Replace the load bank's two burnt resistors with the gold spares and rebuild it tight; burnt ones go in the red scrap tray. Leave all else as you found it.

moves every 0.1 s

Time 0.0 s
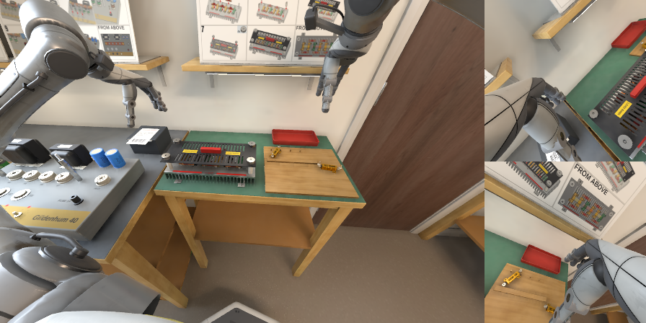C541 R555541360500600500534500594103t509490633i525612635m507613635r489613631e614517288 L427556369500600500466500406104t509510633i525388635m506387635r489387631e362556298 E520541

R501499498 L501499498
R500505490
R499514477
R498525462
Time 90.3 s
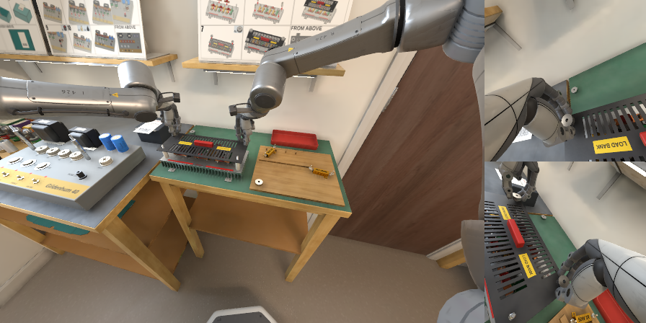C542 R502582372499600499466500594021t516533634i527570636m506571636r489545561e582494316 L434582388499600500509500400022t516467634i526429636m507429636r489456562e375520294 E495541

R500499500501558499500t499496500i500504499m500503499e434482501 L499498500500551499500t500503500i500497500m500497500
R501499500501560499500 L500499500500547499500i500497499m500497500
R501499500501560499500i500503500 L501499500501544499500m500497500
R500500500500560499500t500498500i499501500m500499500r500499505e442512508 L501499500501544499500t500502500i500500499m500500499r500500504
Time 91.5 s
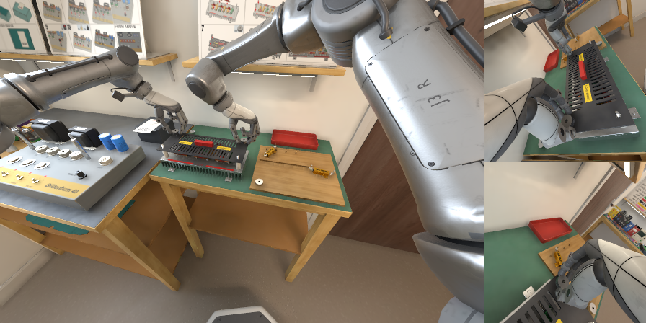C542 R501582372500600500599500515020t516533634i526570636m507569635r489543571e541499321 L434582388501600500401501485023t515469634i526428635m507431636r489457571e382533305 E495541

R501500499500497500500t501514496r500500497 L500499498500496501500t501487497i499506499
R501499499500480500500t500509498i499491498m500494498r500500497 L500499498500478501500t501491498i499503500r500500497
R501499499500461500500t500511497i499490497r500500497 L500498498500459501500t501490497i499504499m499507497r500500497
R501499498500451500500t500511497i499491498r500500497e528480491 L501498498500452500500t501488497i499506499r500500497e481476474
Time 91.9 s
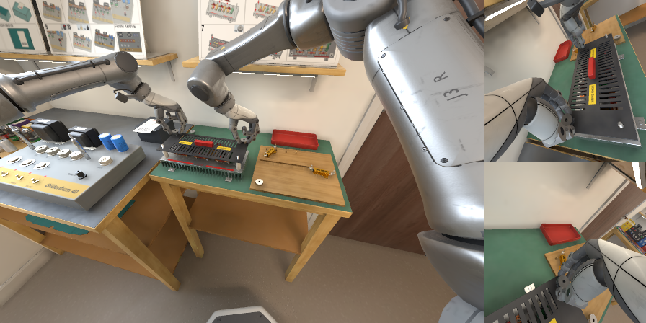C542 R502582372500600500591500541018t516534634i526569636m507568635r489543566e545495319 L434582388499600500410499457019t516465634i525430635m507430635r489456567e377530299 E495541

R501499498500449500500t501513496r500501497 L501499498501454500500t501487496i499507498m500509497r500500497
R501500499500449501500t501515495i498490497m499493497r500501497 L501499499501457500500t501486496i499508498m500509497r500499497
R501500499500449501500t501515495i498489496r500501497 L501499499501459500500t501486496r500499497
R501499499500449501500t501515495r500501498e550502498 L501499498501458500500t501486496r500499497
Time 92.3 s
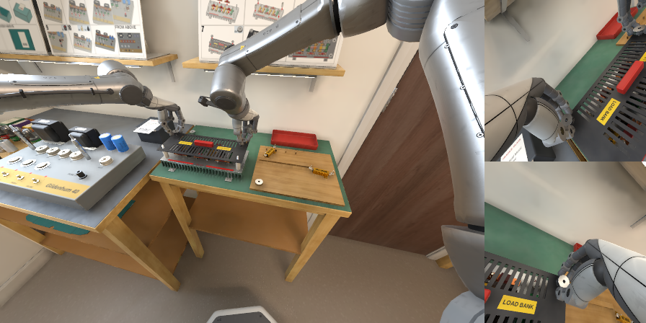C541 R502583372500600500540500592017t516534634i526569636m506568635r489544562e561490317 L434582388500600499451499413018t516465634i526431635m507431635r489456563e374521293 E495541

R501499499500450501500t501515496r500501499 L501499498501456500500t501486496
R501499498500450501500t501515495i498490497r500502499 L501499499501452500500t501486496r500499498
R501500498500451501500t501515495 L501499499501448501500t500486496e524493521
R501500498500455501500t501515495 L501499499500445501500t500486496r500498499
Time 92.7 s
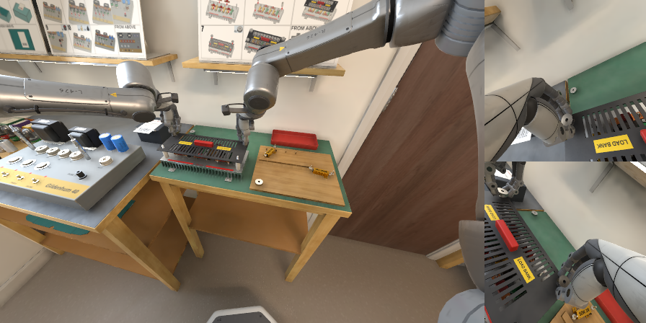C542 R502583372501600500470500595017t516534634i526568635m506568635r489546560e583496317 L434582388500600500516500401018t516465634i526431635m506432635r489454560e378517296 E495541

R501499499500462501500t500511497i499492498m500495498 L501499499500448501500t500489497i499506498m500506498r500499500
R501499499500477501500t500504499i500497499m500498499 L500498499500466501500t500496499i500502499m500502499r500501500
R500498499500493501500t500499500i500500499m500501500 L500498499500489501500t500499500i500499500m500499500
R498498498499513500500i500501500e485486498 L498497498500519500500t500500499e490501492
